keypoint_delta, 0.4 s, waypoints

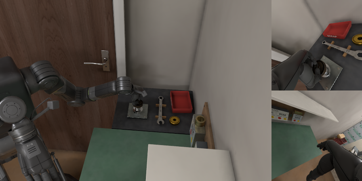R -253 681 380, 0 100 0, 57 0 -82, 96, tips 15 -12 123, 21 106 124, 4 106 125, -13 107 122, -28 104 102. L 12 984 978, 1 100 -1, -49 -1 -87, 5, tips 18 -33 106, 18 -60 107, 7 -45 62, -10 -42 56, -22 -41 51. Base. Camera 1059, 0 68 74, 100 0 0

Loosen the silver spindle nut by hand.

R501500499501501501501501501 L501500496508500506489499503t501495498i501506498m500500500r500501501l500500500 B500500500
